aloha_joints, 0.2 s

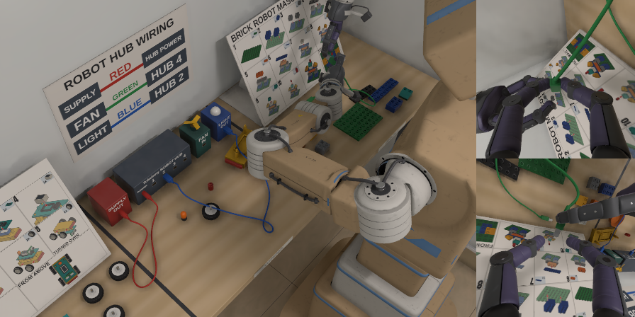R joints 117 31 -114 80 -70 36 41, 458 -232 204, -3 30 -95, -20 93 30, 30, tips 0 -24 146, 0 23 147. L joints 74 -1 -104 89 7 -30 59, 422 -217 182, 45 -85 -26, 18 37 -91, 8, tips 0 12 145, 0 -12 146. Torso joints 487. Base. Camera -92 805 1152, 40 -47 -78, -76 -65 -1
[1.289, -0.018, -1.812, 1.550, 0.116, -0.531, 1.028, 0.07, 0.000, 0.012, 0.145, 0.000, -0.012, 0.146, 2.044, 0.545, -1.998, 1.403, -1.219, 0.622, 0.707, 0.24, 0.000, -0.024, 0.146, 0.000, 0.023, 0.147, 0.487, 0.000, 0.000, 0.000]

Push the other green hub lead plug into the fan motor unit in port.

[1.274, -0.019, -1.822, 1.578, 0.136, -0.562, 1.007, 0.00, 0.000, -0.011, 0.132, 0.000, 0.022, 0.125, 2.036, 0.459, -2.057, 1.408, -1.178, 0.572, 0.497, 0.24, 0.000, -0.024, 0.146, 0.000, 0.023, 0.147, 0.487, 0.000, 0.000, 0.000]
